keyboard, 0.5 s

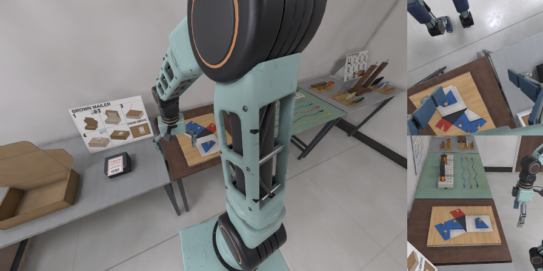R -121 506 400, 0 100 0, -96 0 -26, 138. Base. Camera 752, 0 72 69, 100 0 0

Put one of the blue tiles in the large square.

B 60 0 0.1
